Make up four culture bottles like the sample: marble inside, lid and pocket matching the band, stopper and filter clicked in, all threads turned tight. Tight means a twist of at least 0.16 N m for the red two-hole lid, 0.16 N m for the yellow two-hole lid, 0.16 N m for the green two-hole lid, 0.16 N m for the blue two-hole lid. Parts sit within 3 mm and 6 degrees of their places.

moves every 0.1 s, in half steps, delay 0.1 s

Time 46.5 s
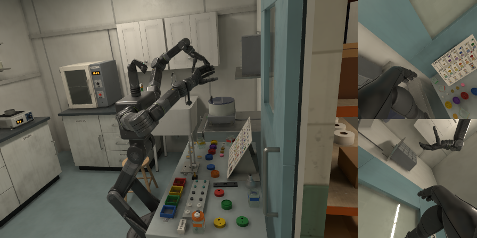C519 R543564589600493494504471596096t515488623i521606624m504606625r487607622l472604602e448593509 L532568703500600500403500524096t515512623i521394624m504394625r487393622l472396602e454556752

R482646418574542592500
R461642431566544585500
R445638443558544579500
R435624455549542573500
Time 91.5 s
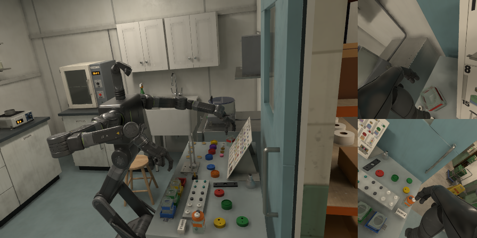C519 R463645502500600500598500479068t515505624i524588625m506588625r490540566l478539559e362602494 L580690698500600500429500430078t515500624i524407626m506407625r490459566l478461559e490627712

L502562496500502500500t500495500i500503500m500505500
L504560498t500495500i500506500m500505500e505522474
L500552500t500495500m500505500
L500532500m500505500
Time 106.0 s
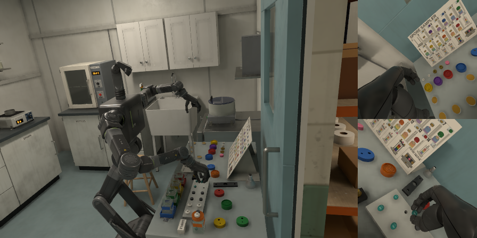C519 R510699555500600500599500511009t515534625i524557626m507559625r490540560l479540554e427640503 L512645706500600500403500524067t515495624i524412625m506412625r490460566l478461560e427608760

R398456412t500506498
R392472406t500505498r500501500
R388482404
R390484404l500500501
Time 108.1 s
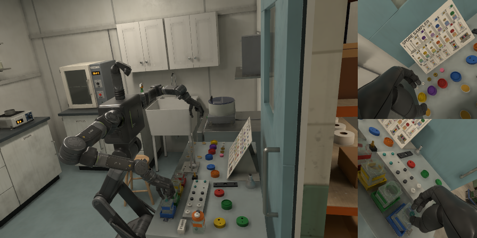C519 R463694515500600500599500512014t515531625i524559626m507561625r490541561l479540555e374608490 L518650686500600500403500526044t515483624i524424625m506423625r490460566l479461559e447607755

R500494500m500505500l501499503 L545540367500504500500t500499500i500501500m500501500r500499500e628510419
R500476500r500500502 L541540365498504500500t501492499i500504500m500504499r500500498l500499498
R500452498r499500502l500499502 L535540367498504498500t500499500i500501500m500501500r500500499l500499500
R502414496i499500500l500500502 L521542362500506498500t500495500i500503500m500503500r500500499l500500499
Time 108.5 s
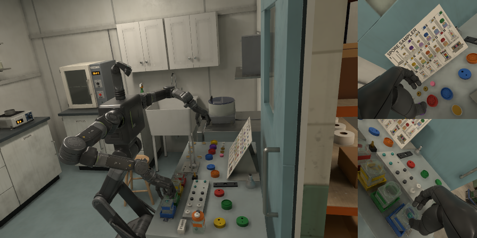C519 R463693515500600500599500512026t515526625i524567626m507567625r490541563l479539557e374608490 L527659659499600500404499529036t515478624i524427625m506427625r490459566l479461559e472610740

R500388492r500500502 L511544364t499503501i500499500m500499501r500500501l500500501
R500370482 L497542364500504500500m500499500e570526383
R499366472r500499501e460478515 L487544364498504500500i500498500l500500501e558522379
R499366462r500499501 L473542363498506498500t500502500m500499500
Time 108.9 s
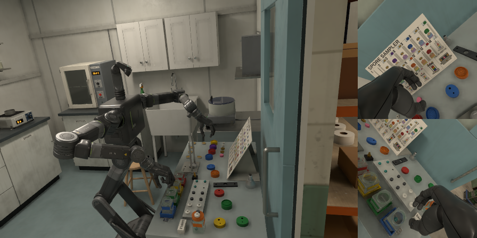C519 R463673513500600500599500512027t515526625i523567626m507568625r490541565l479539559e367601492 L530668632499600501405499531034t515477624i524428625m506428625r490460566l479461559e489615717

R499378458 L461544369
R501406462 L451540373500504498500
R501434472 L443540375500504500500e514532378
R500466486 L439540377498506500500e505528376
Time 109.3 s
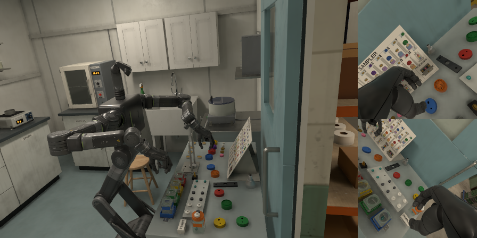C519 R463649504500600500599500512027t515526625i523567626m507568625r490540566l479539559e362599494 L523676605500600501406500534037t515479624i524427625m506428625r490460566l479461560e497622693

R500486496 L438540379e494528378
L438544379498504500500e483534376
L438550383500504500500e471538375
L446566397e460552395
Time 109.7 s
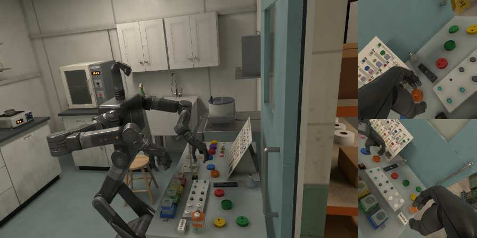C519 R463645502500600500599500512027t515526625i523567626m507568625r490540566l479539559e362599494 L511685579500600500407500537037t515479624i524427625m506427625r490460566l479461560e497628668

L456580417498504498500e446582417
L471580449e447588451
L486566478e460564475
L498538498
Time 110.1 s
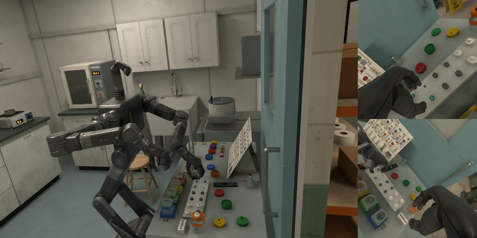C519 R463645502500600500599500512027t515526625i523567626m507568625r490540566l479539559e362600494 L502700561500600500408500540037t515479624i524427625m506427625r490460566l479461560e487641651

L502514504500500500500
hold
hold
hold
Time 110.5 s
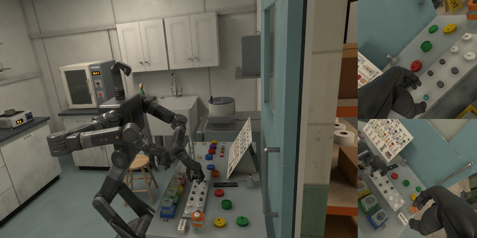C519 R463645502500600500599500512027t515526625i523567626m507568625r490540566l479539559e362600494 L502705561500600500408500540037t515479624i524427625m506427625r490460566l479461560e485645650

hold
hold
R500498504 L502498506
hold
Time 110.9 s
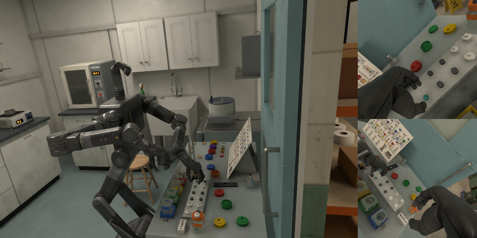C519 R463645502500600500599500512027t515526625i523567626m507568625r490540566l479539559e362600494 L502705561500600500408500540037t515479624i524427625m506427625r490460566l479461560e485645650

R500498504
hold
hold
L498510502t500498500i500501500m500502500
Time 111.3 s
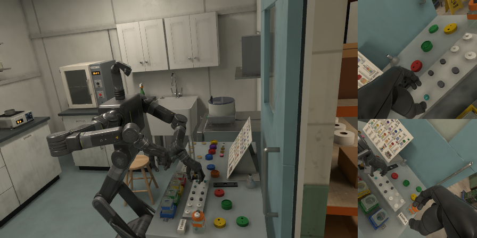C519 R463645502500600500599500512027t515526625i523567626m507568625r490540566l479539559e362599494 L502705561500600500408500540037t515479624i524427625m506427625r490460566l479461560e485645651

L498522502t500494500i500504500m500505500
L496532502e484526498
L498530502t500495500i500504500m500505500e478534500
L498526502t500496500i500504500m500505500e480530500
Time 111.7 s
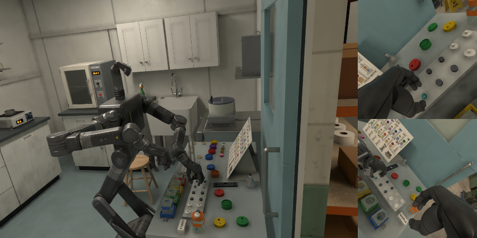C519 R463645502500600500599500512027t515526625i523567626m507568625r490540566l479539559e362600494 L502709561500600500408500540029t515475624i524430625m506431625r490460566l479461560e484647650

L500516502t500496500i500504500m500505500
L500508502t500496500i500504500m500505500
Lt500496500i500504500m500505500
Lt500495500i500504500m500505500
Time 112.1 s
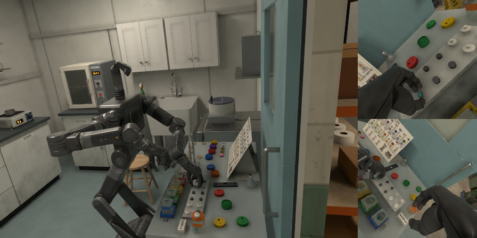C519 R463645502500600500599500512027t515526625i523567626m507568625r490540566l479539559e362600494 L501713561500600500408500540019t515471625i524435625m506437625r490460566l479461560e481651651

Lt500495500i500504500m500505500
Lt500495500i500505500m500505500
Lt500499500i500505500m500501500
Li500505500
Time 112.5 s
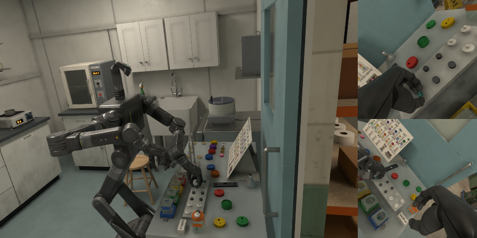C519 R463645502500600500599500512027t515526625i523567626m507568625r490540566l479539559e362600494 L501712561500600500408500540012t515468625i524440625m506442626r490460566l479461560e481651651

Lt500499499i500505500
Lt500496499i500501500m500502499
L500498502t501491498i499501499m500504499r500500499l500500499
L500494502t501488497i499502498m500505498r500500497l501500497
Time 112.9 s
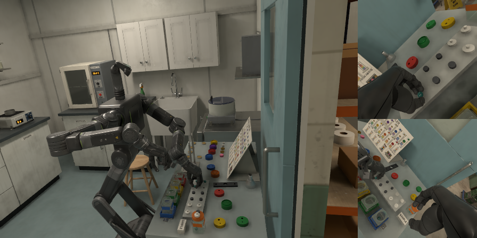C519 R463645502500600500599500512027t515526625i523567626m507568625r490540566l479539559e362600494 L501712561500600500408500540010t515468625i524444626m506442626r490460566l479461560e481651650

L500484502t501490497
L500470502t500493498r500500497
L492448500498504500500m499504498r500500497l500500498
L480420500498510500500t500494498l500500498e522468506
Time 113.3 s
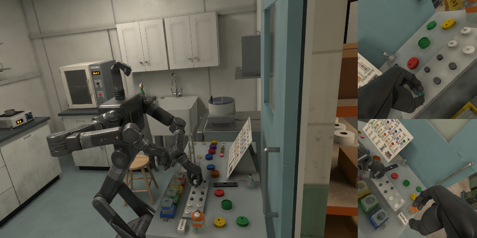C519 R463645502500600500599500512027t515526625i523567626m507568625r490540566l479539559e362600494 L501710561500600500408500540008t515466625i524443625m507443626r490460563l479461557e482651651

L454406495500526500500r500499498e526462507
L420414492500542500500t500494499m500503499l500499499e522464506
L398440490500554500500l500499499e514476502
L392466488500558500500
